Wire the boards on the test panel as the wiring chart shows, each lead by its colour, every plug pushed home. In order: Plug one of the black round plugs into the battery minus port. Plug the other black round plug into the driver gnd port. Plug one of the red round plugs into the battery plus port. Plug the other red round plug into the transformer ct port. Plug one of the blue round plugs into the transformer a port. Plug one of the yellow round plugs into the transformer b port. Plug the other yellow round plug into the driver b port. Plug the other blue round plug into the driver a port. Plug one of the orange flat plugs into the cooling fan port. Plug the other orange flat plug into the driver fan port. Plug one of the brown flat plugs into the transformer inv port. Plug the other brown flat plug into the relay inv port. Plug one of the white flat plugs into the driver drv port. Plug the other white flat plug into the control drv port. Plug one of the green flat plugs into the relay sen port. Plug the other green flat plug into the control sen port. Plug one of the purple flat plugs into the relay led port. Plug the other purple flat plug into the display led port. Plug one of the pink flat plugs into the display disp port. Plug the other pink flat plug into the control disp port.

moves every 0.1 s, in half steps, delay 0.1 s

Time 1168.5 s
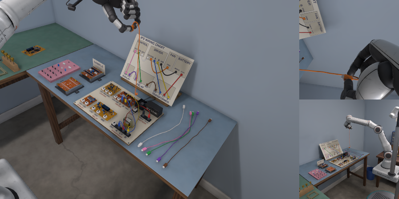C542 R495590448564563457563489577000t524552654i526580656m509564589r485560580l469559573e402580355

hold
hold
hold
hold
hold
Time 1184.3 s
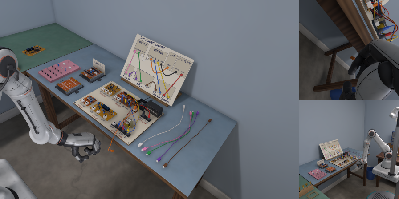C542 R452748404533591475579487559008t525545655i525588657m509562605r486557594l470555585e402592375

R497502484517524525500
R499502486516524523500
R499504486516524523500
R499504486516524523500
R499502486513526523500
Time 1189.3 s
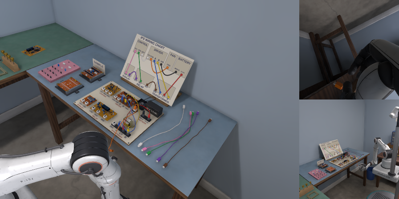C542 R474752411515484598419555521008t525545655i525588657m509562605r486557594l470555585e473638337

R511500507512510534500
R512500506512510534500
R518500509511508530500
R520500512510506522500
R513500507507502512500
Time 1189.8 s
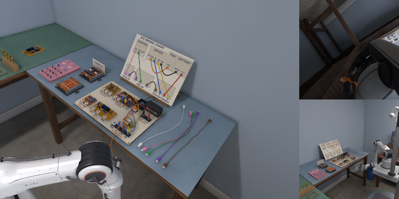C542 R478753413527480594410529532008t525545655i525588657m509562605r486557594l470555585e475648337

hold
R499498498
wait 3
R498498501
hold
hold
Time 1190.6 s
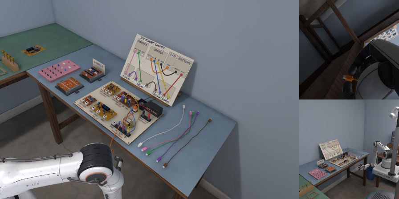C542 R479753413528479594409525533008t525545655i525588657m509562605r486557594l470555585e475651338

hold
R488496510498504501500
R477492519495508504500
R479488522495508504500
R488486520498506501500
R498484520
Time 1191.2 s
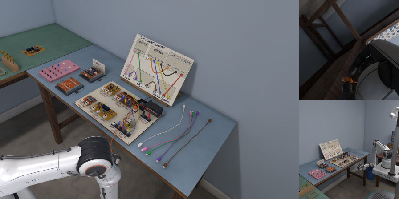C542 R476751417533482593410524536008t525545655i525588657m509562605r486557594l470555585e474648341

R501486517
R502492509500500500500
R500496503
hold
R499498498
hold
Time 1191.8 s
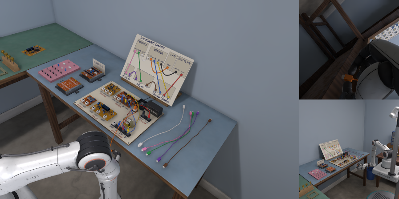C542 R477749420534482592410524537008t525545655i525588657m509562605r486557594l470555585e473645344

hold
Rt500505500i501495500
hold
Ri501494500
Rt499503500i500494500
Ri500494500
Rt500501498i500498498l500500499
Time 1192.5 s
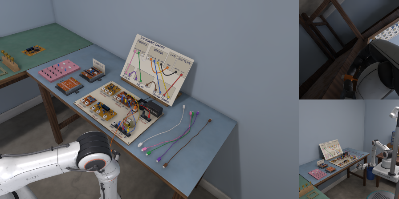C542 R477749420534482592410524537001t524550655i526582657m509562605r486557594l470555585e473645344

Rt501506496i501494495m500500496r500501496l500501497
Rt502511494i502489493m500499495r500500496l501501496
Rt502512495i502489494m500500495r500500496l501501496
Rt502512495i502488494m500500495r500500496l501501496
Rm500500496r500500496
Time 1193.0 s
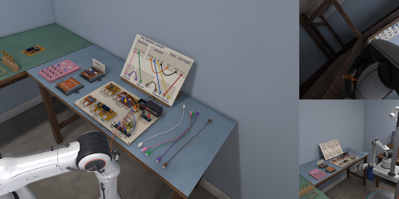C542 R477749420534482592410524537000t524551653i526580656m509562600r486557589l470557580e473645344

Rm500500496r500501496l501501497
Rm500500496r499501496l500501497
Rm500500496r499501496l500501497
Rm500500496r499501496l500501497
hold
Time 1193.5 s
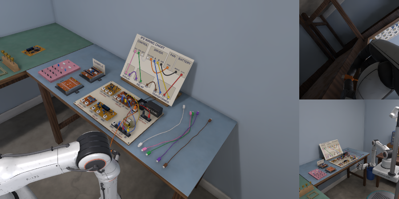C542 R477749420534482592410524537000t525551654i526579656m510562593r486558583l469559575e473645344

Rm500501497r500502498l500501498
hold
Rt502512495m500502498r500502498
R490492488497502503500
R475484469495504507500
R467474462494504499500
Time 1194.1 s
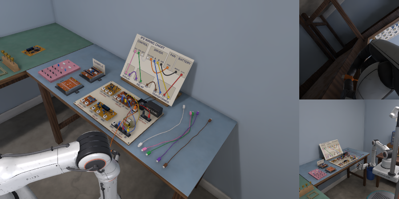C542 R476749419534483592410524538000t525551654i526580656m510564589r486560580l469560573e473644344

R472470471491496482500
R483468485488490469500
R491468492489488465500
R495468497492488465500
R494466499491488464500
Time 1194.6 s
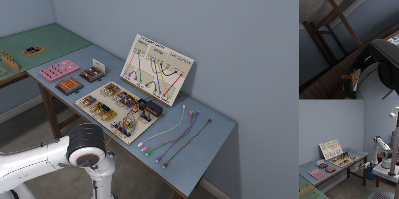C542 R470741413527486595416545531000t525551654i526580656m510564589r486561579l469560573e469626339

R497468503492486465500
R500468503492486465500
R500468503492486465500
R500470503492488465500
R501470504492486465500
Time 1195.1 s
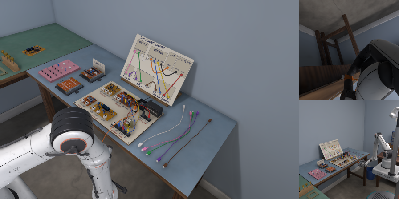C542 R468733414512486598431570518000t525551654i526580656m510564589r486561579l469560573e462613339

R502470506492486465500
R501470507492486465500
R502470506494486467500
R502470506492486465500
R502470506492486465500
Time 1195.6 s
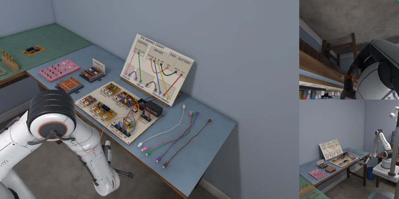C542 R468725415493493600460591504000t525551654i526580656m510564589r486561579l469560573e449598339

R502470506492486465500
R502472506494486467500
R502470506494486467500
R505470506492486465500
R503470507492486465500
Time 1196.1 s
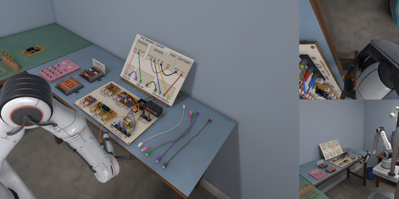C542 R468719417480503598488599495000t525551654i526580656m510564589r486561579l469560573e439590338

R503470507494486467500
R503468507494486467500
R503468507494486464500
R503470507494486464500
R503470507492486465500
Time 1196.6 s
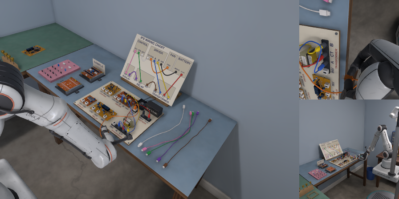C542 R469712419470518594522597489000t525551654i526580656m510564589r486561579l469560573e426581336

R505468509492486465500
R503468510494484467500
R502470512494486467500
R502470512492486465500
R502470512492488465500
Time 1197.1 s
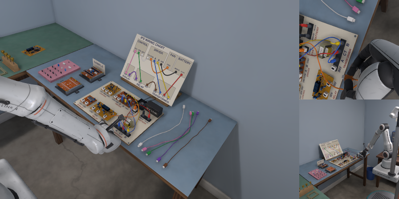C542 R470704421466535587554583488000t525551654i526580656m510564589r486561579l469560573e414576333

R503468513492488465500
R500472516494488467500
R499472518492488465500
R499472518492488465500
R501472520491488466500
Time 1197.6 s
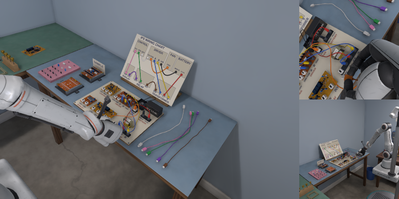C542 R471698425470553580580560490000t525551654i526580656m510564589r486561579l469560573e404573330

R499472521488488466500
R499472524488488466500
R498476523490490472500
R499486514492494483500
R500488510497496490500
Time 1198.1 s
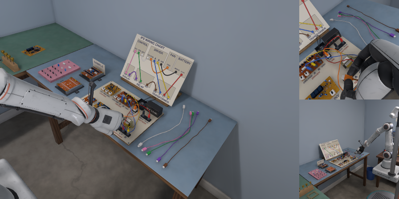C542 R471692430480569570595532496000t525551654i526580656m510564589r486561579l469560573e398572328

R499488508498496491500
R501490507498496491500
R498492507497496493500
R498492507495496491500
R499488511493496488500
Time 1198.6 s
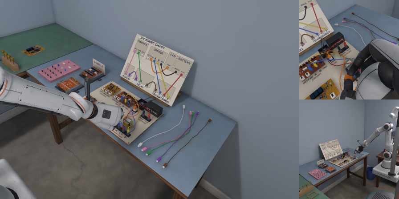C542 R471690433484573566597523498000t525551654i526580656m510564589r486561579l469560573e397572328

R499482521486492480500
R497478531480490475500
R495476535477488472500
R493476536477488472500
R496472542476488473500
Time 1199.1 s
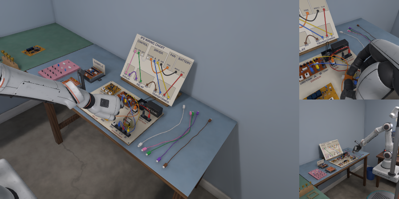C542 R471686439496585553600501505000t525551654i526580656m510564589r486561579l469560573e396572330

R494466553474488475500
R493460568473488476500
R492454579472488479500
R495456589472488484500
R498466589471490487500
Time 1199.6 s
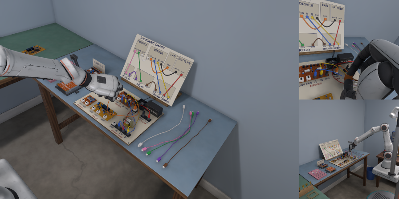C542 R470677456511595529597483519000t525551654i526580656m510564589r486561579l469560573e399575343

R502484576471488487500
R504498559472486484500
R507508543475486482500
R509516536474486480500
R510520528474486480500
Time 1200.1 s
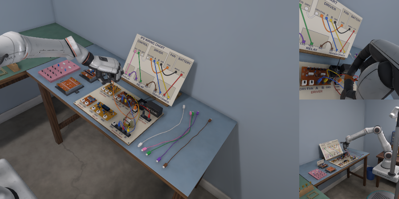C542 R471675472523597503591478536000t525551654i526580656m510564589r486561579l469560573e402584363

R510522525474484480500
R510524522472486479500
R512528521471488480500
R509530521471488480500
R509528521471488480500
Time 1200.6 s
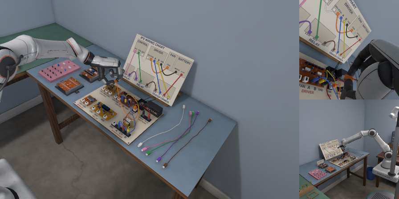C542 R475682479541589480581475554000t525551654i526580656m510564589r486561579l469560573e403595377

R509528521471488480500
R508528519471490480500
R508530519471490480500
R508532519471490480500
R505534519470490478500
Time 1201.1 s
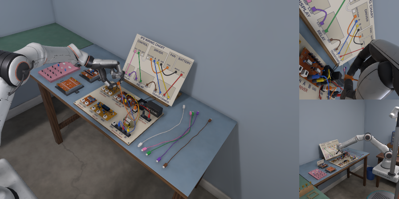C542 R478689483557573462572479567000t525551654i526580656m510564589r486561579l469560573e403606388

R502536519471492480500
R501540517472492481500
R500548516476494483500
R497560513485496491500
R496556508493498498500
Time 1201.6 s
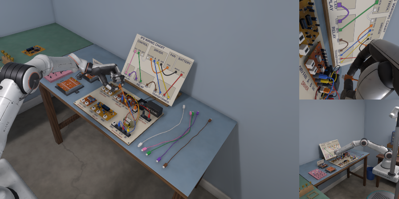C542 R480699488570550449564487576000t525551654i526580656m510564589r486561579l469560573e402625399

R500530503
hold
hold
R502498496
hold
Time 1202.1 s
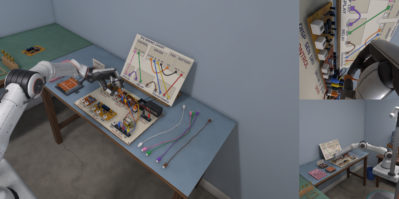C542 R479706489571548448563489577000t525551654i526580656m510564589r486561579l469560573e402632402

R500502497500498500500
R499516496497498497500
R499528496496500495500
R500530497
R500522497500500497500
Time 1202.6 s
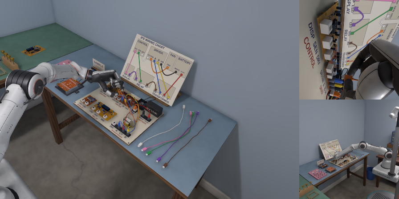C542 R480710489572546448562489577000t525551654i526580656m510564589r486561579l469560573e402634403

R501514494
R500512497
R500512497
R500512497
R500506497
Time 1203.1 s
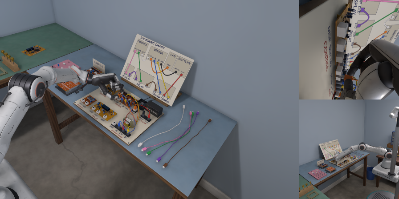C542 R480715489573545448562489577000t525551654i526580656m510564589r486561579l469560573e402638404

hold
hold
hold
Rt503515493i503486493m500500501
R501504494t504523488i504479488l501499500
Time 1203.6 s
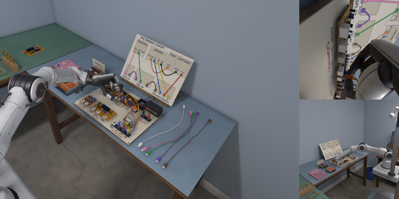C542 R480715489573545448562488577000t524552654i526580656m509564589r486561579l469560573e402638404

R499508493505500496500t505525487i505477486
R499514493509500492500i504476486
R498520491509500492500
R498524491508500494500t506525486m500500499
R499526493505500496500
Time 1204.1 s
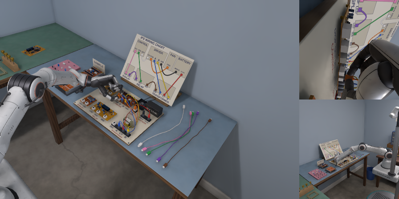C542 R479716489576544452561479576000t523552653i526579656m509564589r486561579l469559572e401638404

R501528492502500496500
Rt506524487i505475485
R501522492
hold
hold
hold
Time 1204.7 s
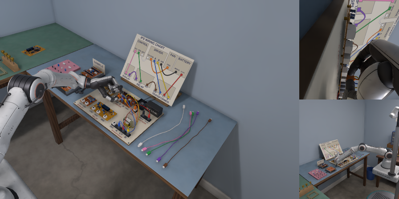C542 R479718489576544452561477576000t521553653i526580656m510564589r486561579l469559572e401639404

hold
R501512492t505516493i503483491
R501506492t501504498i501495498
R501504492t500499500i501500500
Rt500498500i500501500
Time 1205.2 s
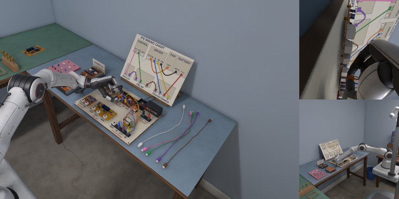C542 R479718489576544452561477576000t520553653i526580656m510564589r486561579l469559572e401639404

Rt501498500i500501500
R499500496t500497500i499501499
R491490502500500500500t500497500i500502499
R482480509t500498500i500502499
R477468513503500500500
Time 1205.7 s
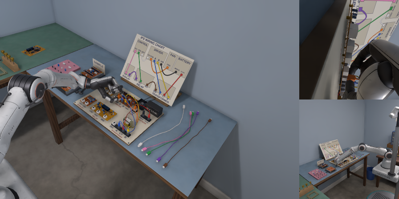C542 R479718489576543452561478576004t520549653i525585657m510564589r486561579l469559572e400639404

R477460513503498500500i500502500m500499503r500499502l500499502
R477448513t502499501m500499508r500496504l501497504
R478446510t503498502m500499508r500498508l501497507
R485462507m499500509r500499506l501499505
Rt502499501m499500508r500500504l500500503
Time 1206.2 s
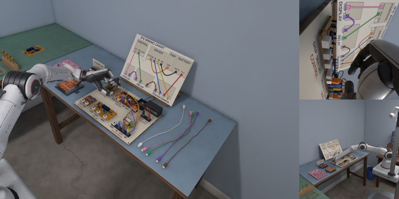C542 R472707493577544453560477576006t522547654i526587656m510563596r486557584l469556577e397634403

Ri499500500m500499507r500500503l500500502
R502498496m500500503r500500503l500500502
R502492496502498499500t500499500i499501500m500500502r500500503l501500502
R502476496513492500500r500500503l501500502
R504458492524486501500r500500503l501500503
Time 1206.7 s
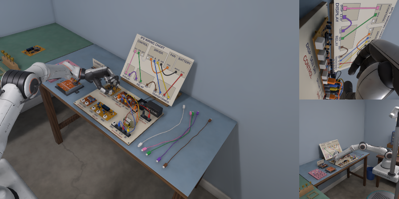C542 R472705493577544454560477577007t524546655i525588656m509562604r486557590l469556581e397633403

R511448486531482503500
R519450479532482508500
R527454476533482512500
R530458473534484514500
R533466471531488516500
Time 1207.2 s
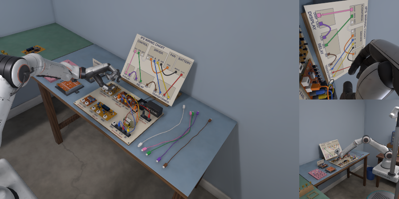C542 R476694492580557480549457576008t524545655i525588656m509562605r486557593l470556584e399609391

R539470469531490519500
R543476465529490520500
R547480462530492522500
R548486464529494523500
R548490464529494526500
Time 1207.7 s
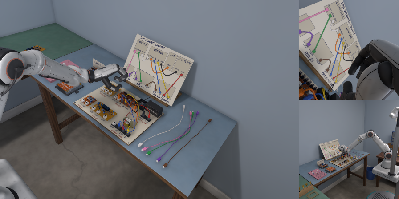C542 R487687484568572509551444565008t524545655i525588656m509562605r486557593l470556584e407592373

R548494461525496528500
R550496460524498530500
R551496461524500530500
R551496461522502531500
R551496461521502532500
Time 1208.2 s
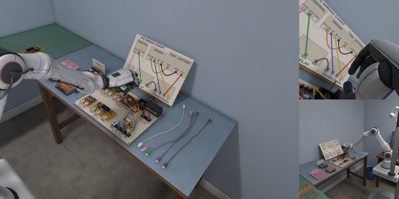C542 R498687477549582528562444555008t524545655i525588656m509562605r486557593l470556584e413588364

R553494460521504532500
R553496460518506532500
R555496460516508533500
R557494459515510534500
R556496457512512534500
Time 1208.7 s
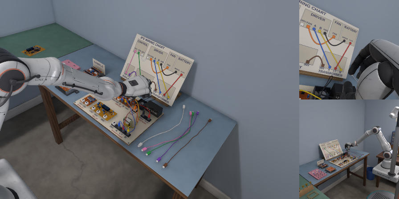C542 R511687467524587542580457543008t524545655i525588656m509562605r486557593l470556584e420586356

R556496457508516532500
R553496457507516531500
R537496470505512522500
R525498477502508512500
R520500481501508507500
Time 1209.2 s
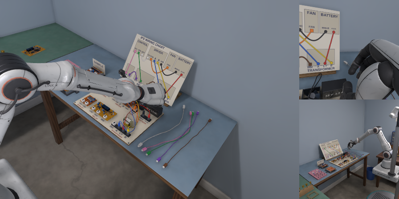C542 R524686458504588548594480529008t524545655i525589656m509562605r486557593l470556584e426587352

R519500482499508506500
R517498483498508507500
R516498485499510508500
R522498480499512511500
R540496470498520517500
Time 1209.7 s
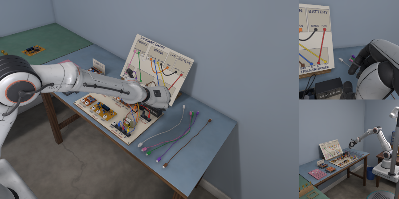C542 R528686454500588548597487522008t524545655i525589656m509562605r486557593l470556584e428588352

R553496460496528521500
R554496459495532519500
R554494459494534515500
R551494461492534512500
R548494464492536509500
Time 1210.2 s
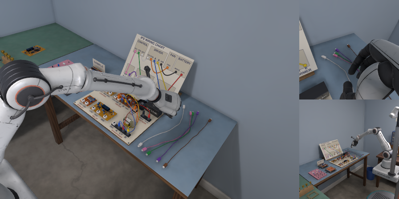C542 R542686444497589546600506495008t524545655i525589656m509562605r486557593l470556584e435592353

R546496465494538505500
R543496468493538501500
R540496470493538498500
R539496471495538497500
R537498473495536494500
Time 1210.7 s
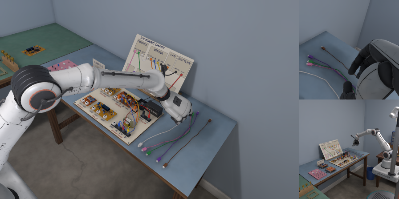C542 R554685435507591541593509463008t524545655i525589656m509562605r486557593l470556584e438596356

R537498475495536491500
R535498477496536488500
R528498480497530490500
R512498490498516494500
hold
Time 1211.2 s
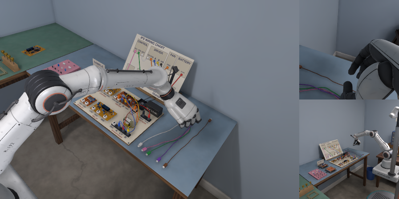C542 R566685427526591533576502435008t524545655i525589656m509562605r486557593l470556584e443603361

hold
R497500500
hold
hold
B506499500
B517496500
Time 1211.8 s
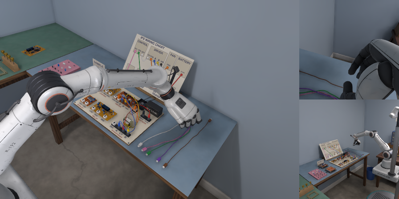C542 R566685427527591532575501434008t524545655i525589656m509562605r486557593l470556584e443604362

B531492500
B543490500
B552488500
B557487500
B560486500
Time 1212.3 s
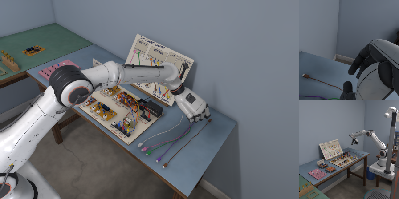C542 R580685438527591532575501434008t524545655i525589656m509562605r486557593l470556584e457604373

B557487499
B549489499
B540491500
B528493500
B514496500
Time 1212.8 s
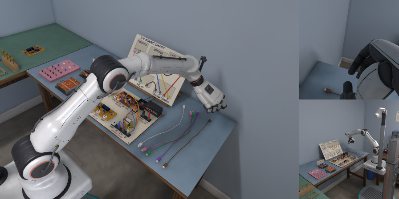C542 R604685456527591531575501434008t524545655i525589656m509562605r486557593l470556584e480604390

hold
hold
hold
hold
hold
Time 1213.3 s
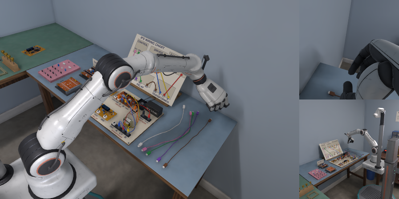C542 R607684458527591531575501434008t524545655i525589656m509562605r486557593l470556584e483604392

hold
hold
R500540513
R500584528
R502608537
